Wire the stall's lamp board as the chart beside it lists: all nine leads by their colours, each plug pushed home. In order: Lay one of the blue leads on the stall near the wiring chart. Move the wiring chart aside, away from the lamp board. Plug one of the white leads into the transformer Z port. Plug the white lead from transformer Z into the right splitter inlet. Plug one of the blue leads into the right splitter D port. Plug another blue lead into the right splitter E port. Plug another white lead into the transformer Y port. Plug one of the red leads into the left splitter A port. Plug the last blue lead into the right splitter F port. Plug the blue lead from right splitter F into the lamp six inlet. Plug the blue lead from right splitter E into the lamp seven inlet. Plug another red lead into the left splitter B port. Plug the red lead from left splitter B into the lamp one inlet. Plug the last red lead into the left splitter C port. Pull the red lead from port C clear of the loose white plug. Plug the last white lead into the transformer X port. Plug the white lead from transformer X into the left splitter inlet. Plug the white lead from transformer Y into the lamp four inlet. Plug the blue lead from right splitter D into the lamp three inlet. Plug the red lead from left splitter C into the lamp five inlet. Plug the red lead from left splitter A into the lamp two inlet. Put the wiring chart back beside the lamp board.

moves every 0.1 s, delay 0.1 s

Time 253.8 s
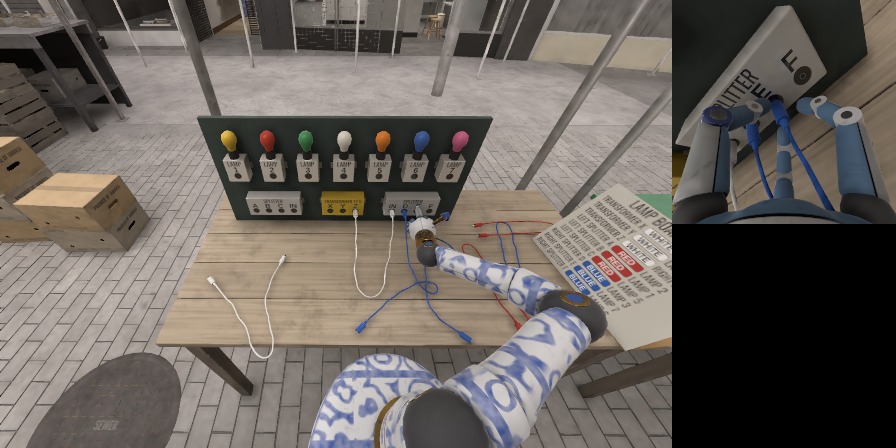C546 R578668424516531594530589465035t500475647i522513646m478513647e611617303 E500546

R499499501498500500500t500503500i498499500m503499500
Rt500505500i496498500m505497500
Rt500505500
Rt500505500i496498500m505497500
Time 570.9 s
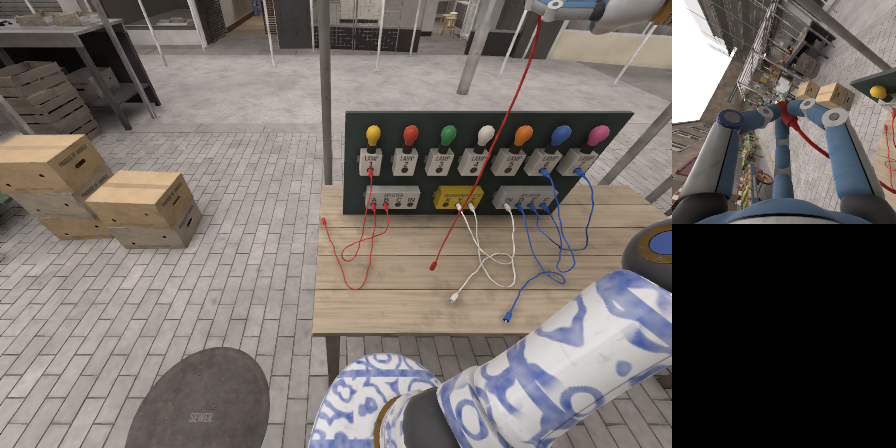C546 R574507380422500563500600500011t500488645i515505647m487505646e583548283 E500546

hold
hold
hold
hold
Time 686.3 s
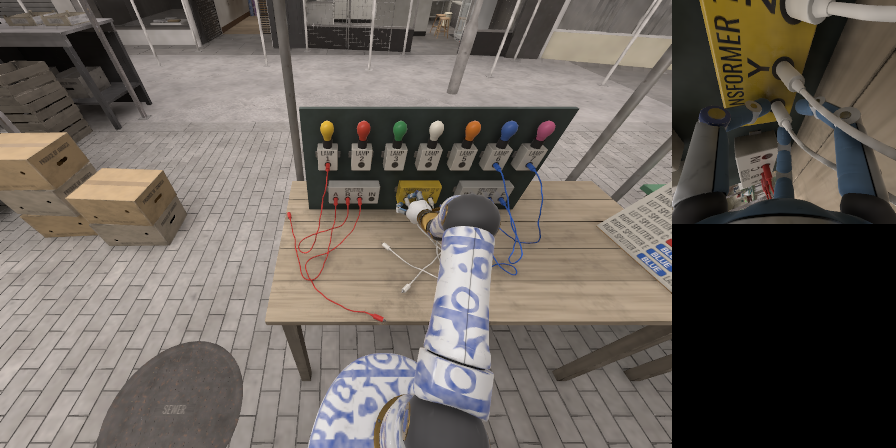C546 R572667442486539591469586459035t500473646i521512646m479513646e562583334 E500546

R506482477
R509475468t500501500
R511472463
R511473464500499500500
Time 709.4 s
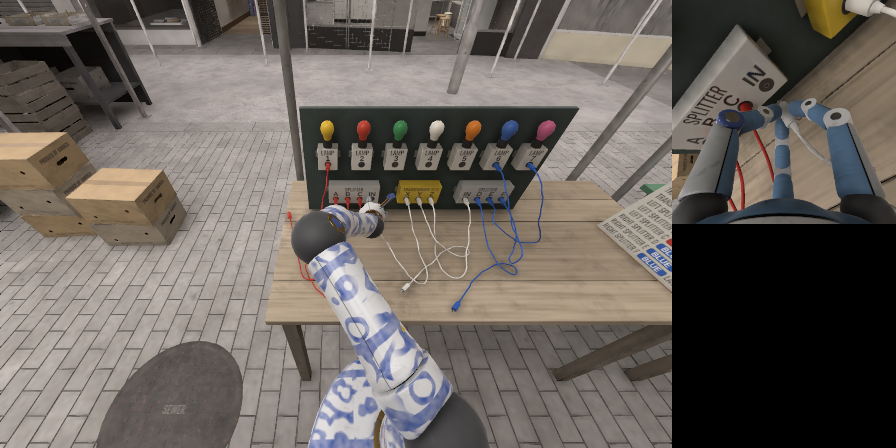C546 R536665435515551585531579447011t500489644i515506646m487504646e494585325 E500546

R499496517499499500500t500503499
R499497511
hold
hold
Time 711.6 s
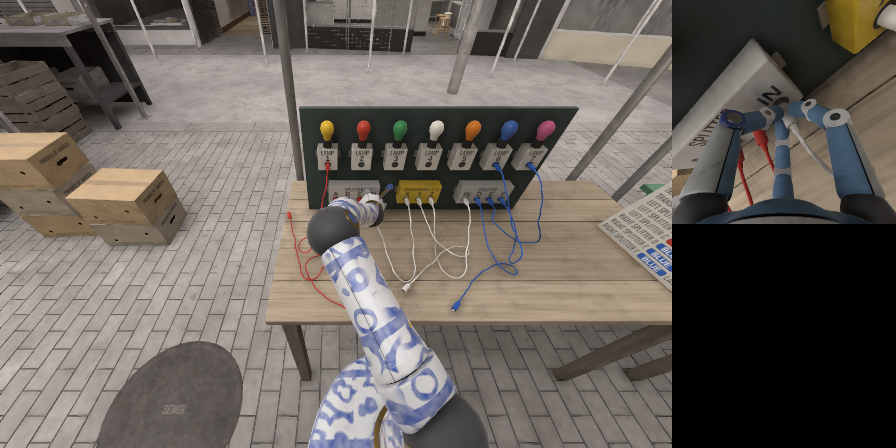C546 R535664443513551585533579448009t500491644i514506646m487505646e499586329 E500546

Rm513497494
hold
hold
hold
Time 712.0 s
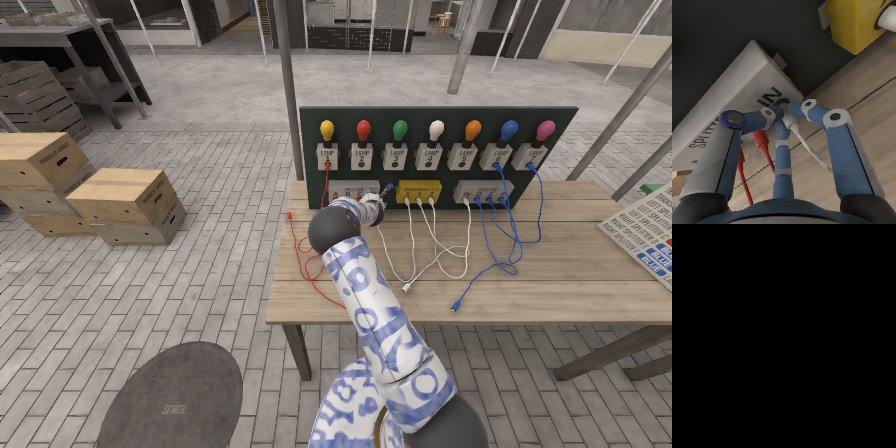C546 R535664443513551585533579448009t500492644i514506646m487505646e500586329 E500546

hold
R499500502t500501499i493497497m507498497
R499500500t500499500i499500500m501500500
Ri501500500m499500500
R500500500t500498500i501501500m499501500
Rt500498500i501501499m498501499
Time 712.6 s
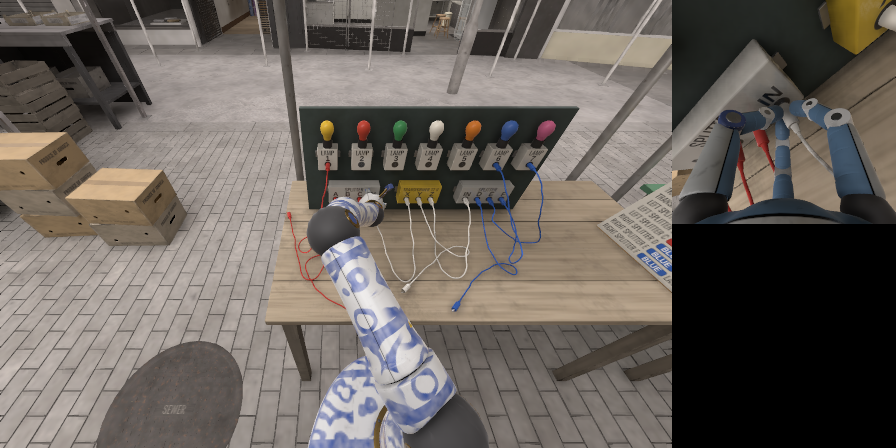C546 R535664443513551585533579448012t500490644i516507646m486506646e499586329 E500546

R500501500501500500500t500497500i502501499
R501504498506500501500t500489502i507505500m492506500
R503507496511501501500t500488502m493506501
R503507495515501500500t500490502i504503501m495505501
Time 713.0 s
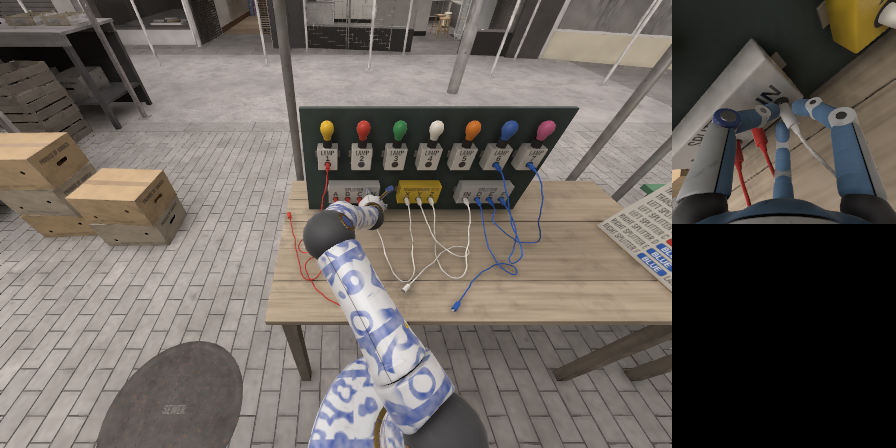C546 R536665442512545589532583454027t500481645i521511646m480510646e494592328 E500546

R503506495515501500500t500495501e476540495
R502503497511501500500e487525497
R502501499
Rt500499500i500501500
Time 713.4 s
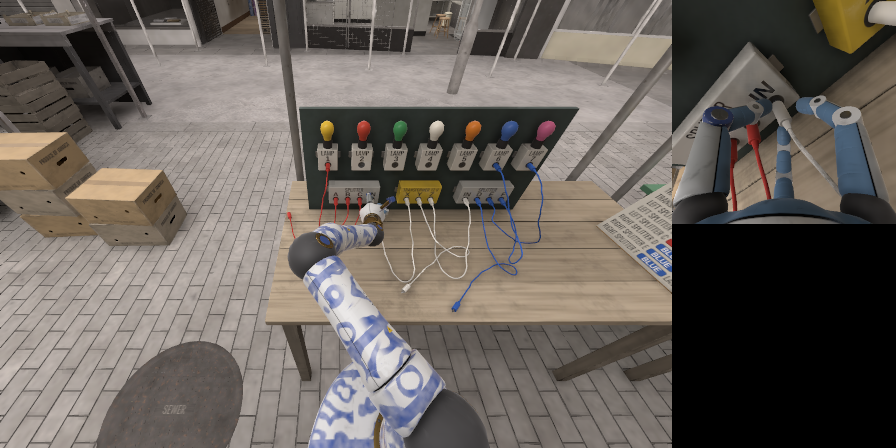C546 R536667441513532594531589466033t500476646i522512647m479512646e489602327 E500546

hold
hold
R499500500
Rt500502500i498499500m502499500
R499500500499500500500t500504500i496497500m504498500
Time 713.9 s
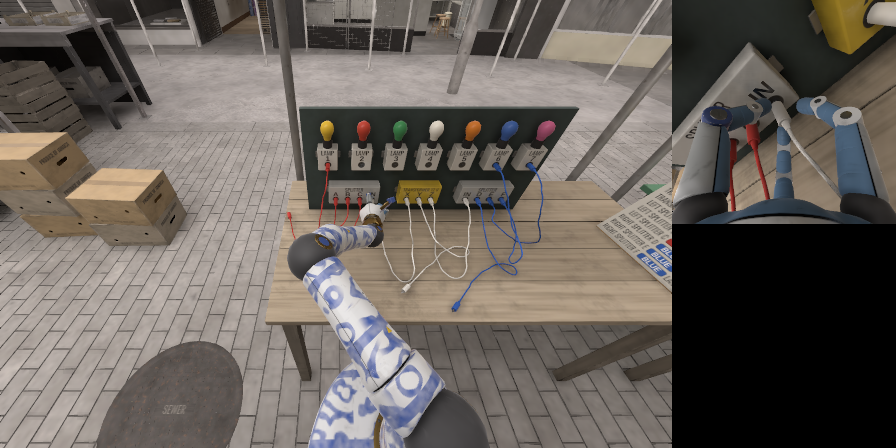C546 R536667441513531594531589466034t500475646i522513647m479512646e488603327 E500546

hold
Rt500504500i496497500m504498500
Rt500504500i495498500m504498500
Rt500504500i495498500m504498500
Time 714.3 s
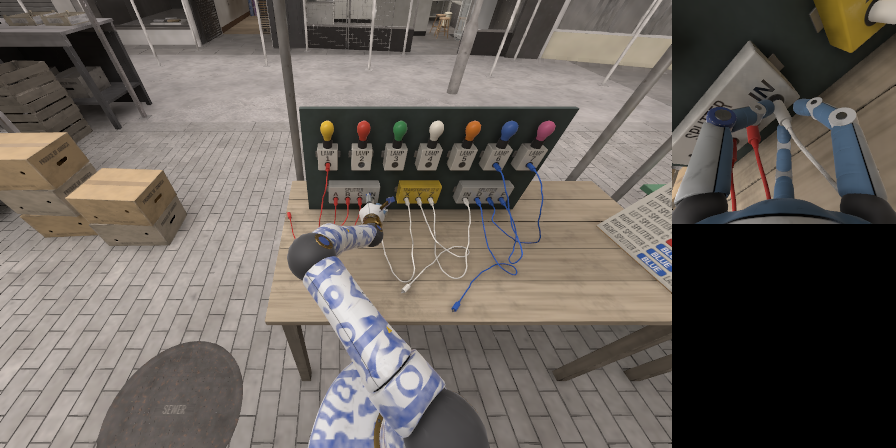C546 R536667441513532594531588465023t500481646i517509647m484510646e488602327 E500546

Rt500504500i495498500m504498500
Rt500504500i495497500m504498500
Rt500499500i495497500m504498500
Rt500501500i499499500m501499500
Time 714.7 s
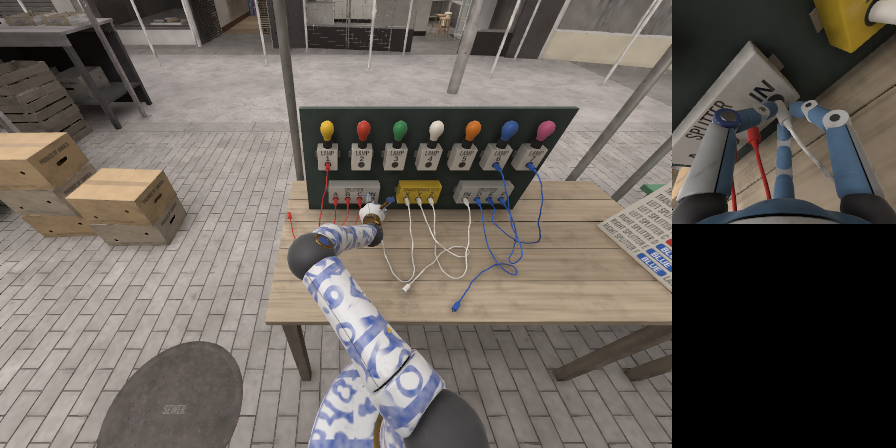C546 R536667441513532594531588465015t500483647i513508647m487508647e488602327 E500546

Rt500511494i487492491m513492492
Rt500522488i475485480m525486481
Rt500528482i468481471m532482472
R500499501496500500500t500527483i469482474m531483474
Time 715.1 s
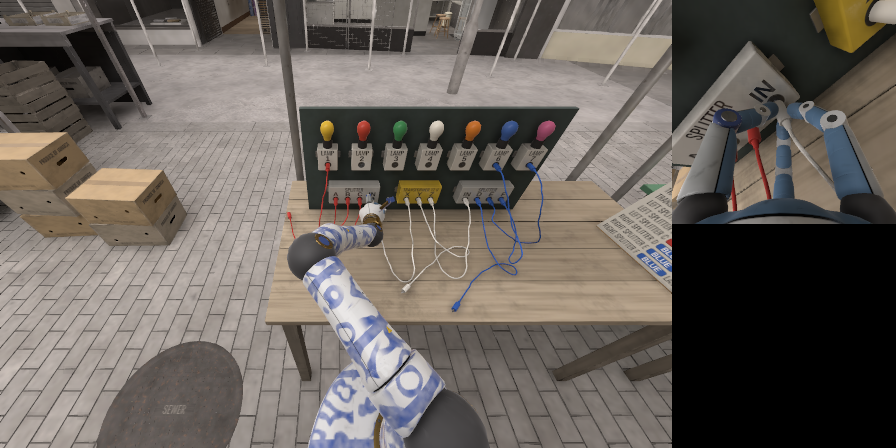C546 R536667441513532594531589466011t500485646i510506646m489506645e489602327 E500546

R500498502493500500500t500526484m530483475
R500499505494500500500
R501500509i470482474
R501501512
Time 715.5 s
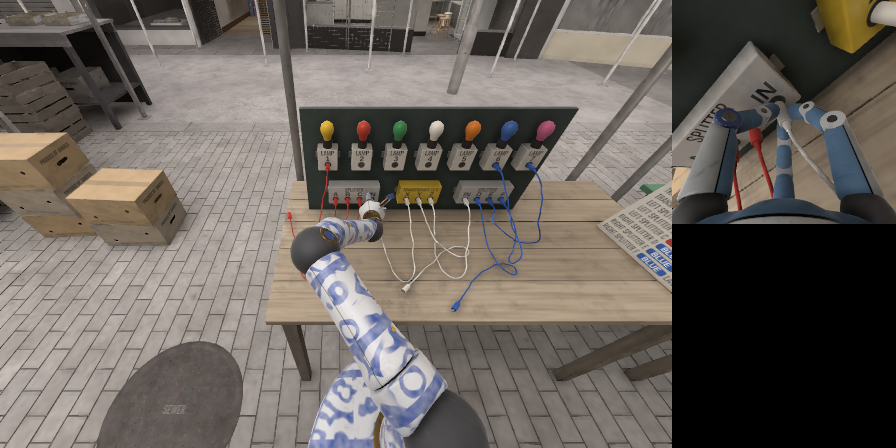C546 R536666442513538592531586460010t500486645i510507645m489507645e491598329 E500546

R500501514
R500501512498500500500
hold
R500501504
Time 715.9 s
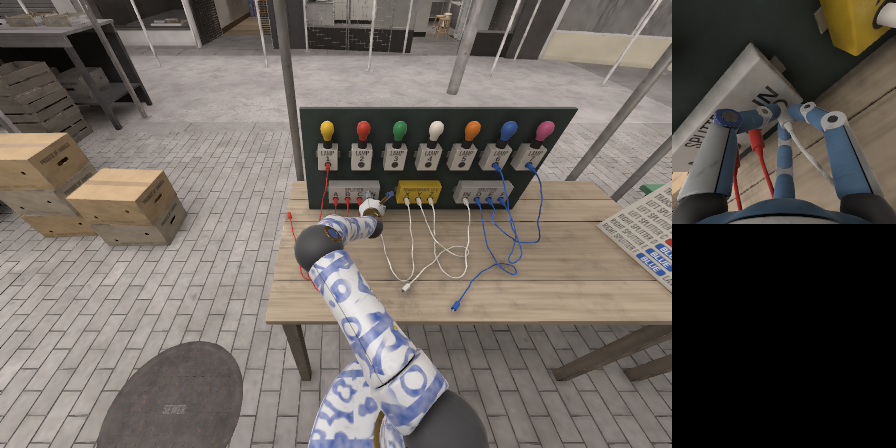C545 R536666445514539591531585458010t500488644i510508645m489508645e493597330 E500546

R500502500501500500500
R500502499
hold
R500501501500500500500
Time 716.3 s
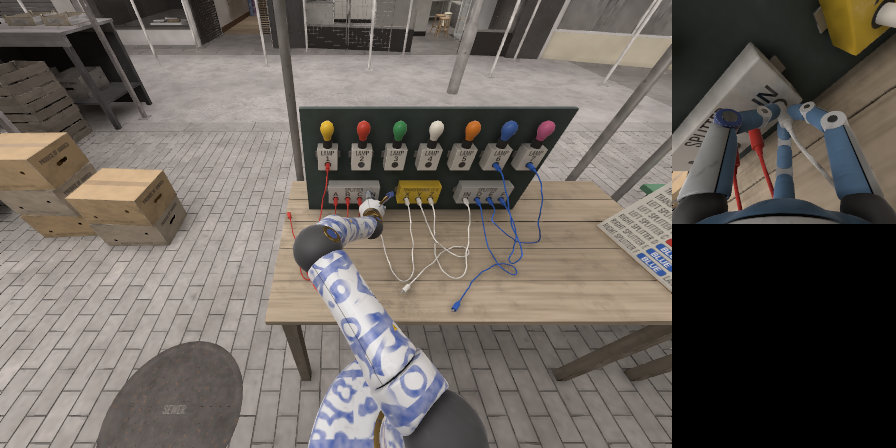C546 R536666443513538591532586460010t500487644i510507645m489507645e492598328 E500546

hold
Rt500519490i476485482m524486483
Rt500507497i491495495m509495495
Rt500499500i501500500m499500500
R500501501i501500500
Rt500499500i501501500m499501500
Rt500498500i501501500m499501500
Rt500494500i506504500m494503500
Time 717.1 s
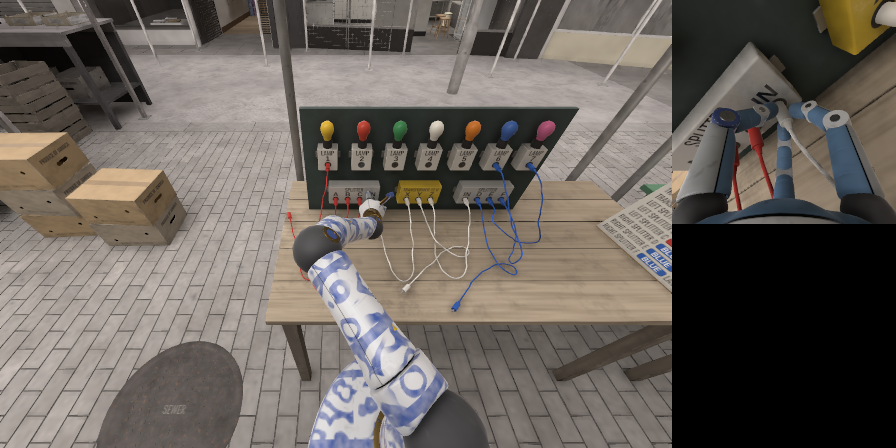C546 R536666443513538591532586460017t500483645i513509646m487509646e491598328 E500546

Rt500490501i509504500m492504501
Rt500490501
Rt500496501
R500499499t500497501
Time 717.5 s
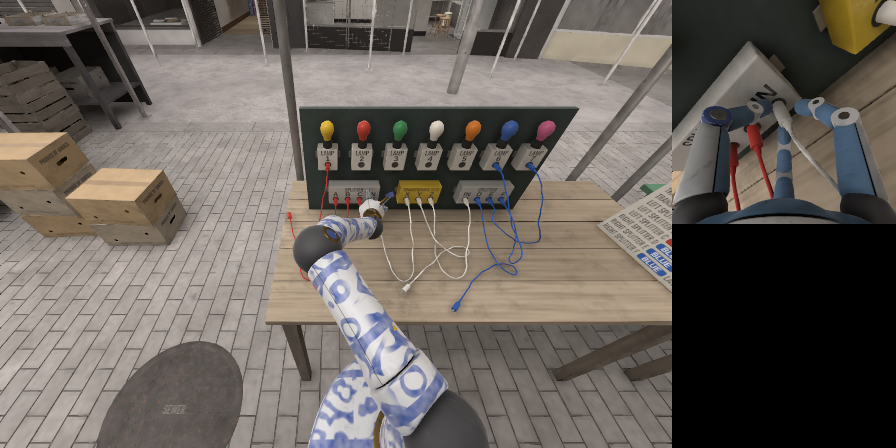C546 R536666443514538591532586459032t500476645i521512646m480512646e492598328 E500546

R499495495m499500500
R497490489t500497501m498500500
R493482477t500499501i501500500
R491475468t500501500
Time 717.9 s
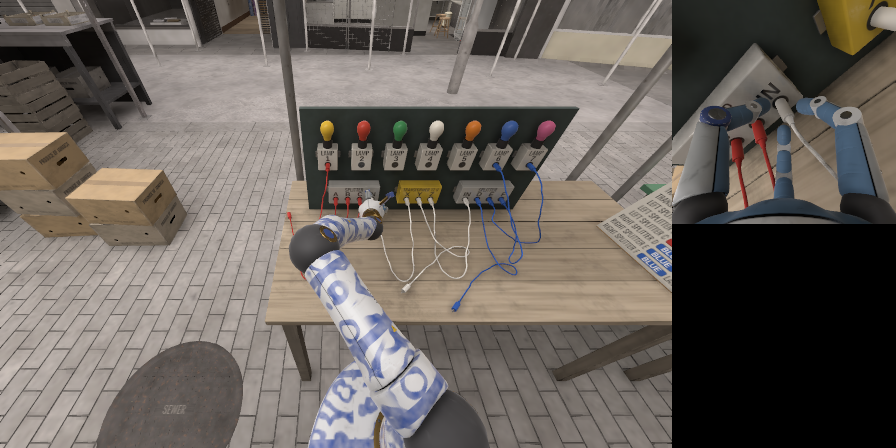C546 R535662438513538591531586460035t500473647i522513646m478512647e489593325 E500546

R490471463t500501500
R491473464
R494483477
hold
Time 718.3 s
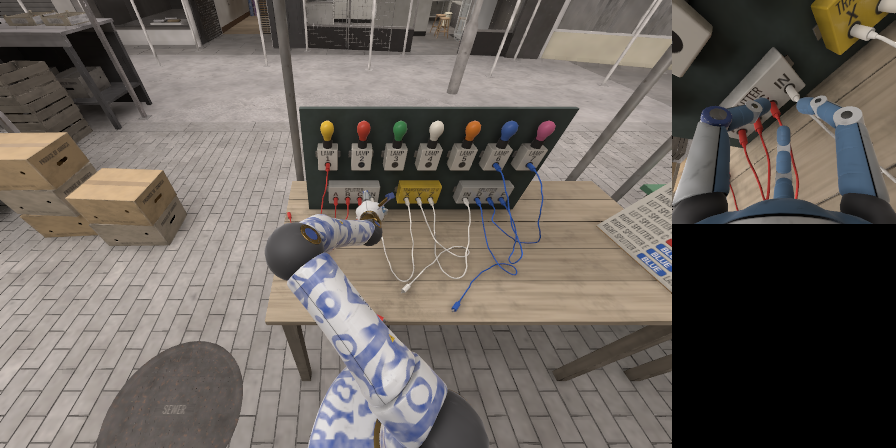C546 R531652425513538591531586460036t500474647i522513646m478512647e483582315 E500546

hold
R500500500
hold
R501497497
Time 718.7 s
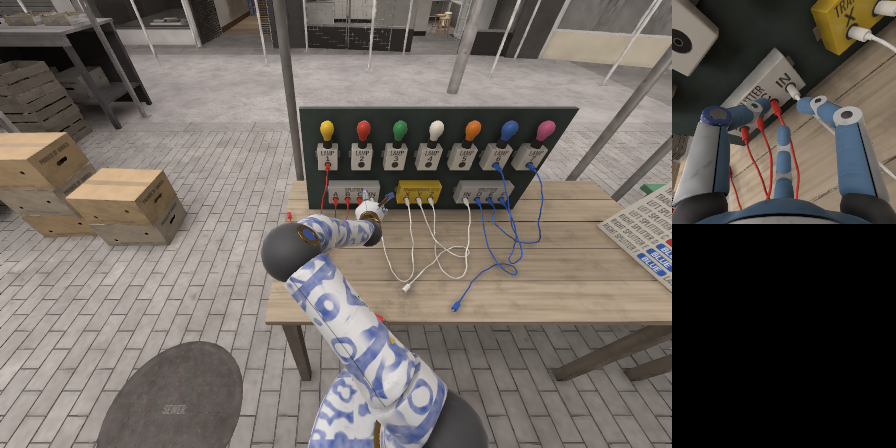C546 R531652424513538591531586459036t500474647i522513646m478512647e483582314 E500546

R502491491500499499500e490502491
R502480482500498498500e479507481
R501469474500498497500e471510471
R501461469e469511464
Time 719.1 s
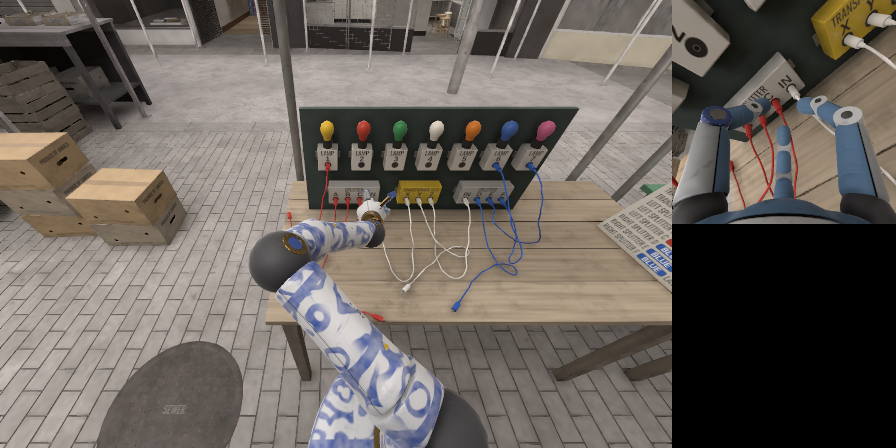C546 R532645418512539591534585460036t500474647i522513646m478512647e476583307 E500546

R499459467501501500500e471512462
R498463469501502502500e477509466
R498473478501502502500e484508476
R500487490e491506488
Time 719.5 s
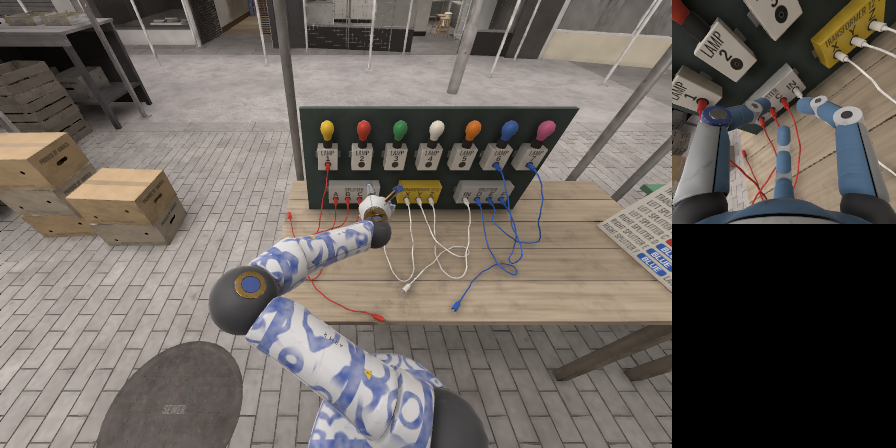C546 R531630405513538591532586460036t500474647i522513646m477512647e466586293 E500546

Re497504497
R500500500
hold
hold
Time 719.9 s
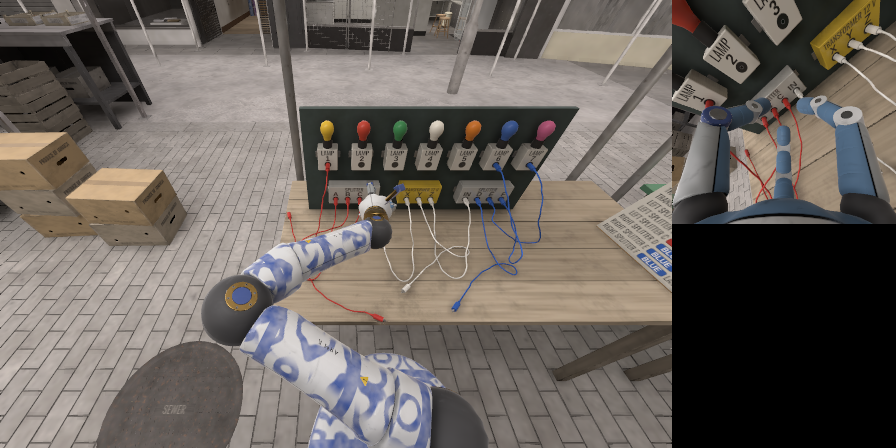C546 R531630404513538592532586460036t500474647i522513646m477512647e466587292 E500546

B501496500
B505486500
B509474500
B512463501
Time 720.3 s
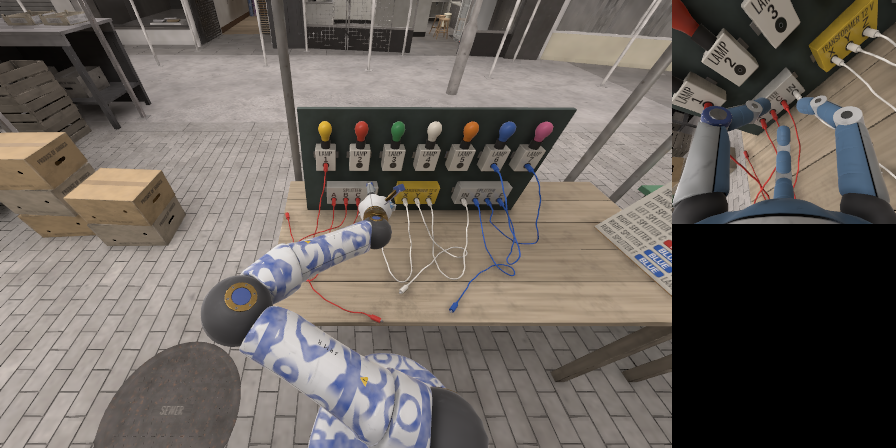C546 R531630404513538592532586460036t500474647i522513646m477512647e464587292 E500546

B515453501
B518445501
R502500501 B520440500
B521437500
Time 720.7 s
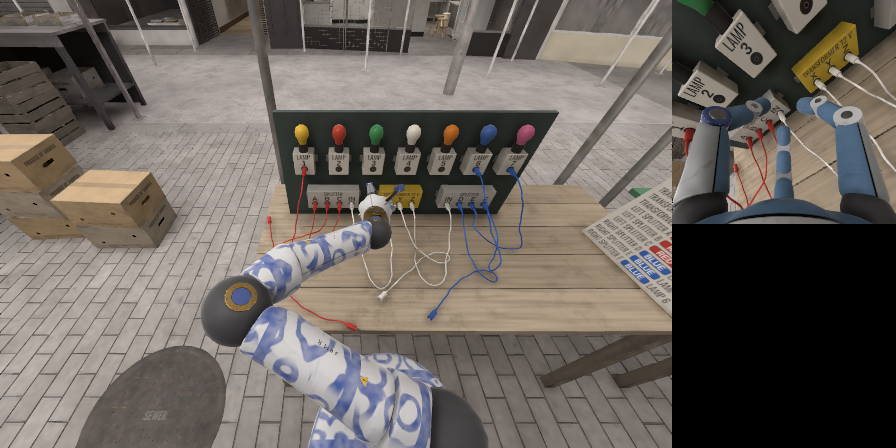C546 R531630404513538592532586460036t500474647i522513646m477512647e465587292 E500546

B521438501
B520441501
B518446500
B515454500
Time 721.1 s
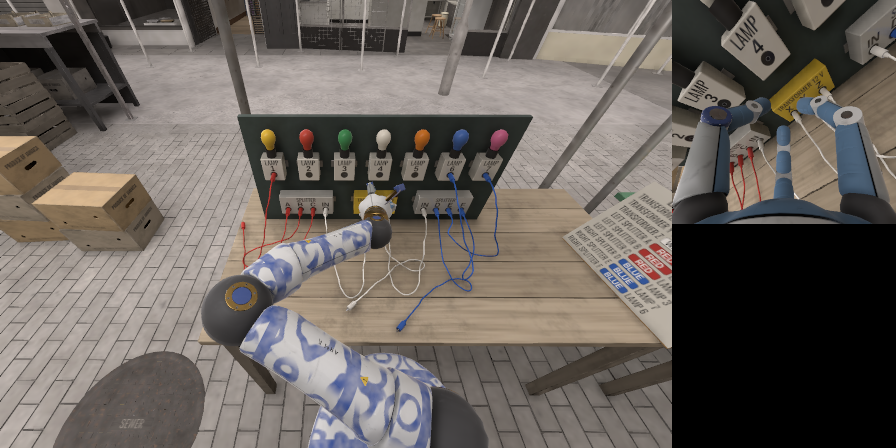C546 R531630405513538592532586460036t500474647i522513646m477512647e463587292 E500546

B511464500
B507477500
B504489500
hold
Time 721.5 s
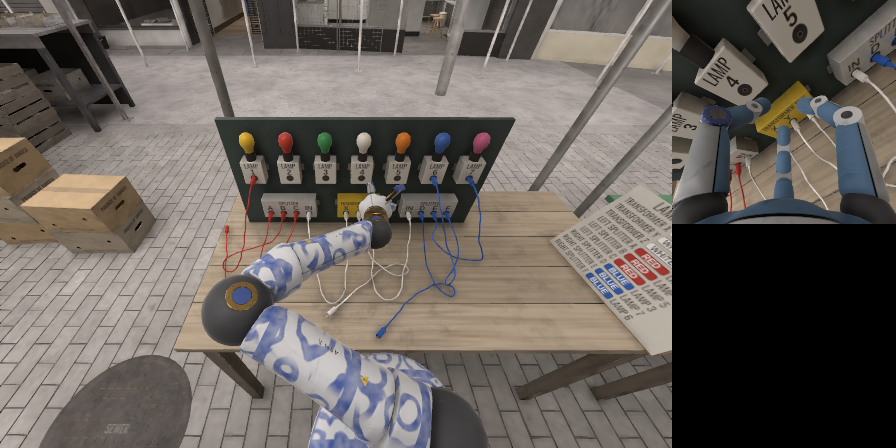C546 R531630405513538592532586460036t500474647i522513646m477512647e465587292 E500546

hold
hold
hold
R502498501501502502500
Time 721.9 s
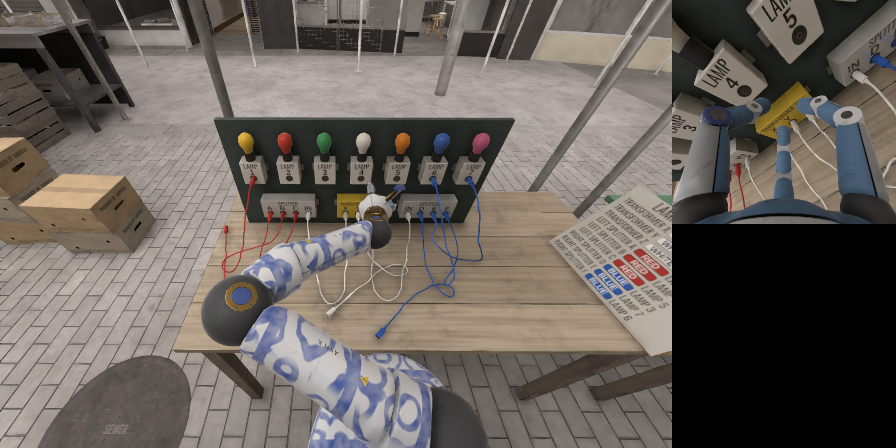C546 R531630405513538592532586460036t500474647i522513646m477512647e466587292 E500546

R509495501503506506500
R519489502505513512500
R529484503509520519500
R539480501513527527500
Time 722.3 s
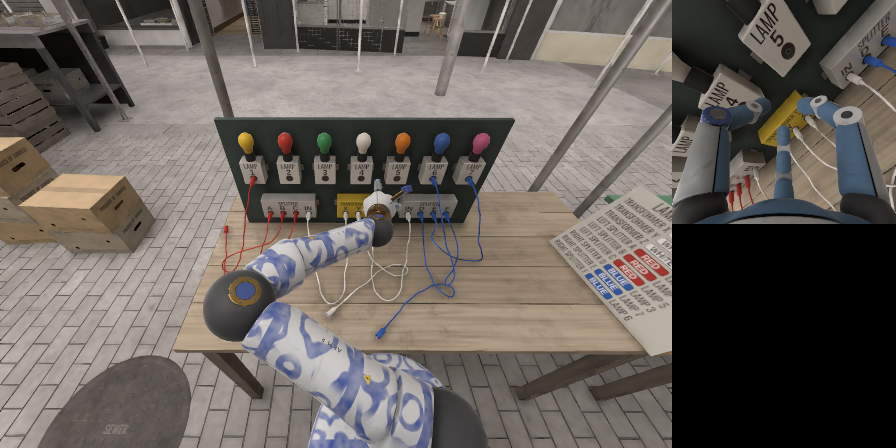C546 R538625406523534591510592463036t500474647i522513646m477512647e468583294 E500546

R550480495516534535500e516475506
R558481488520541542500e520471505
R562487479523547547500e525467504
R561496468526552552500e530464503
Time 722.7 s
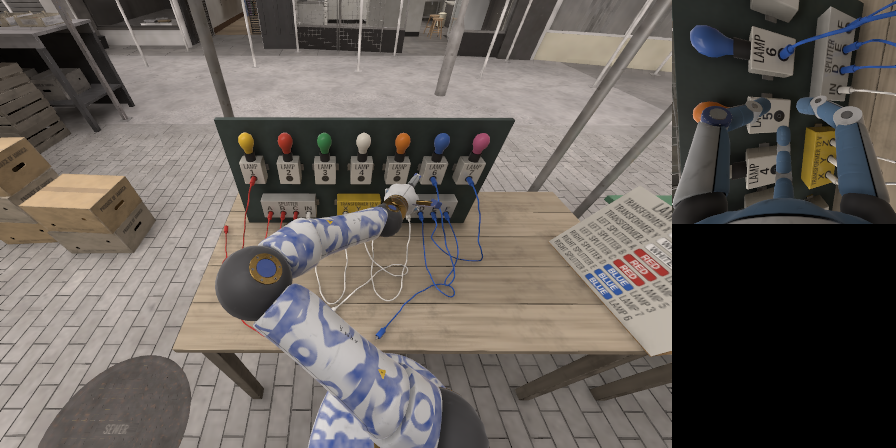C546 R562618401552533579445584501036t500474647i522513646m477512647e477570296 E500546

R556505458528557556500e534462501
R543515450529562559500e538462499
R526524444528567560500e541463497
R506528442527571561500e543465494
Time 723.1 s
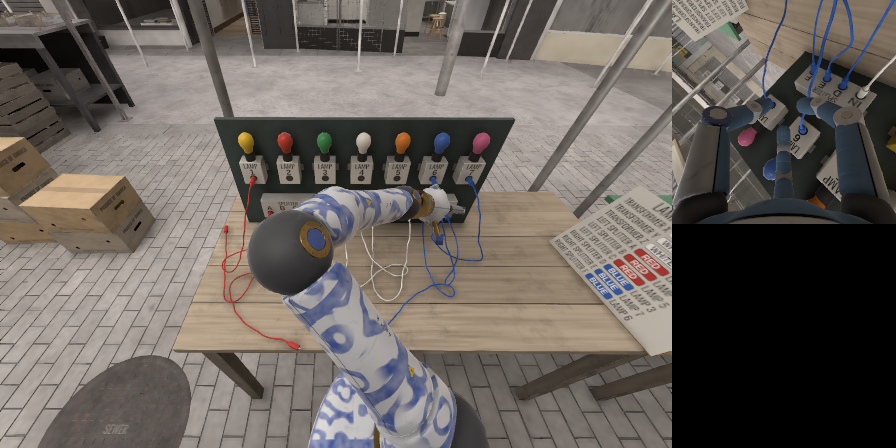C546 R581625380567561543441509580036t500474647i522513646m477512647e492555295 E500546

R485528444524574562500e544468492
R465523452519576563500e544472491
R449511465514575563500
R440495480509571563500
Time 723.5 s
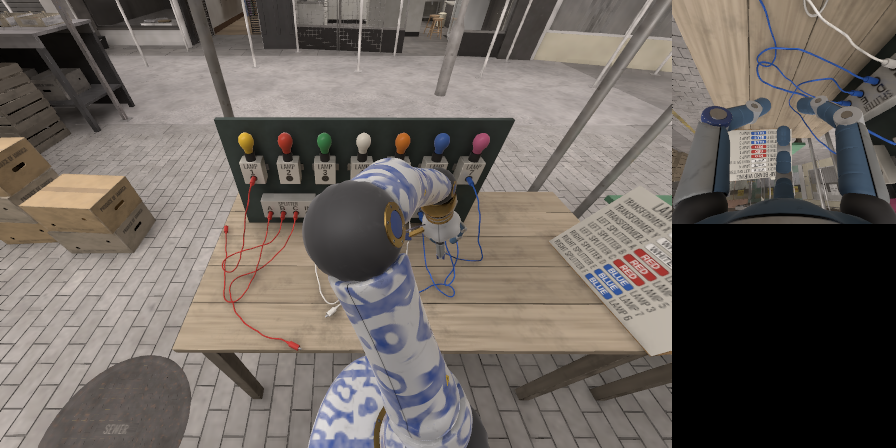C546 R564635358513598515565481573036t500474647i522513646m477512647e508543291 E500546

R440479493505563561500e535484490
R448464504502553558500e529488491
R458455510500543553500e525491492
R470450512500534547500e523493492
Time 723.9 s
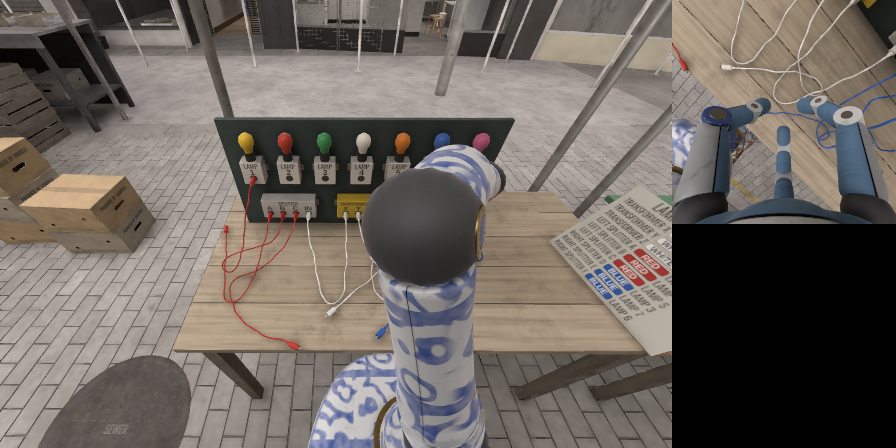C546 R542620361453583531588545512036t500474647i522513646m477512647e520537286 E500546

R480452510500525541500e519494493
R487458508500518533500e515496495
R493468505500511524500e510497496
R497480503501506514500e506498498
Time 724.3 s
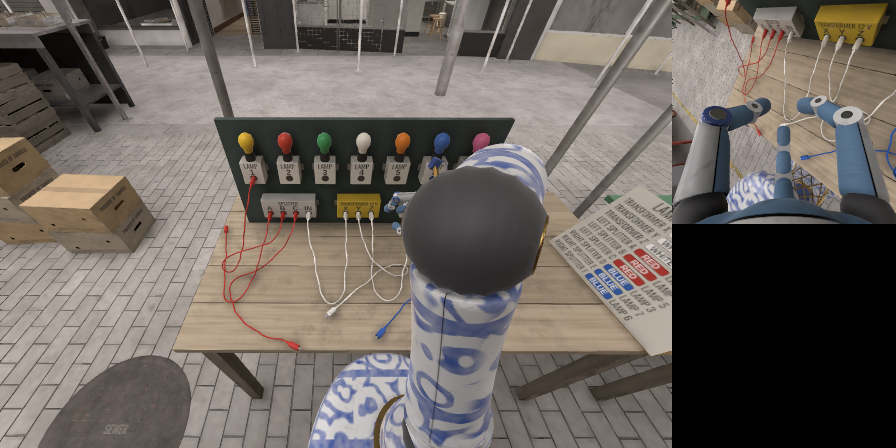C546 R537604364432559544563577493036t500474647i522513646m477512647e526535283 E500546

R499491501501503507500e503499499
hold
hold
hold
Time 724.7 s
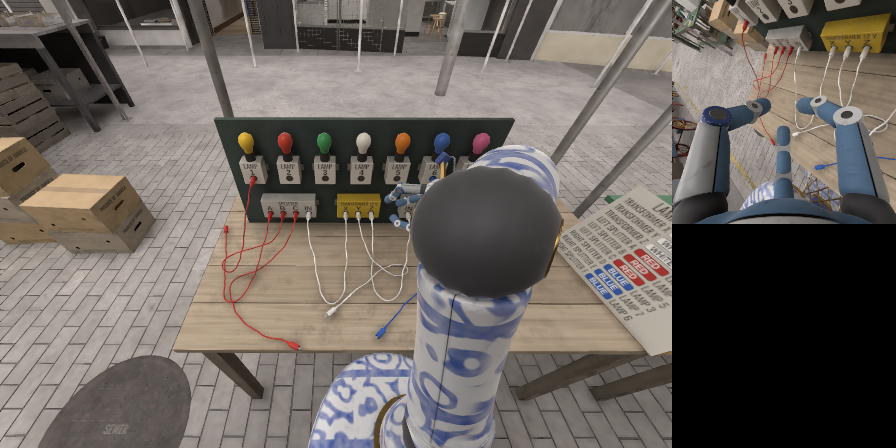C546 R537602364431556546560579493036t500474647i522513646m477512647e527535283 E500546

R499501500499499499500
R497506500498498498500
R495513501497495496500e497503509
R492521502495493493500e496505514
R491529502493491491500e494508519
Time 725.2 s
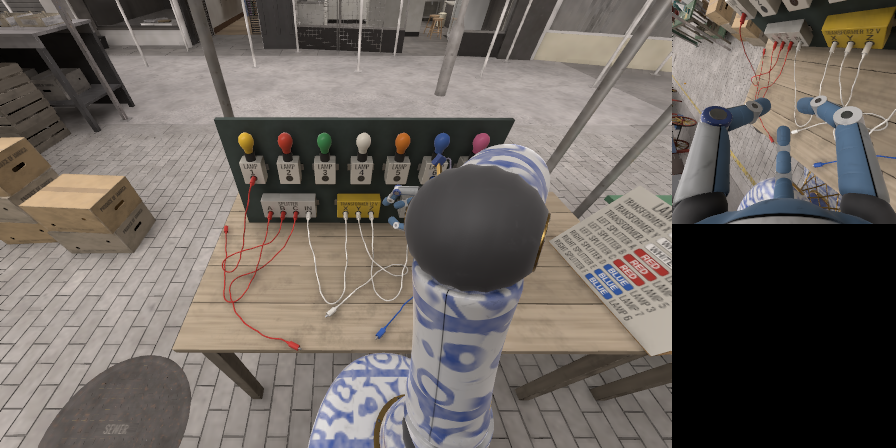C546 R535606364432561540564577493036t500474647i522513646m477512647e526536287 E500546

R489537501490488490500e494510524
R489544500489486489500e496513529
R490550498487484490500e498516533
R491554494486482491500e502519537
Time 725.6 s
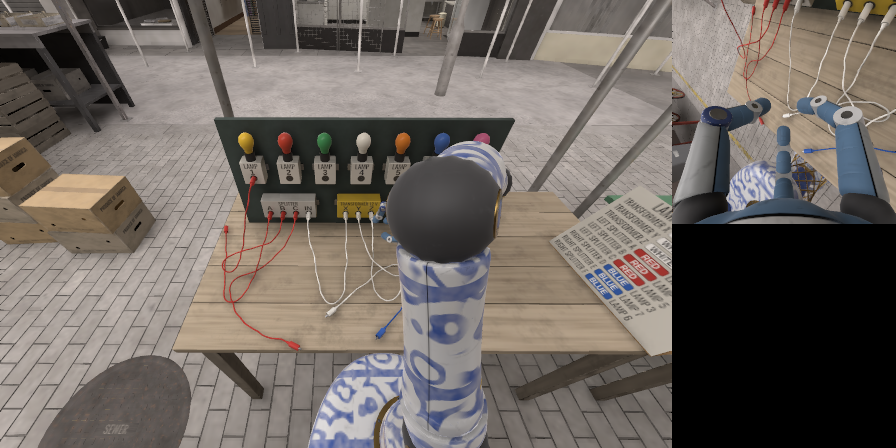C546 R530626364437576515577564497036t500474647i522513646m477512647e524542299 E500546

R492557492486481493500e507522539
R491558490486480496500e512525539
R491557487487480499500e518528538
R490554486489480503500e523529536
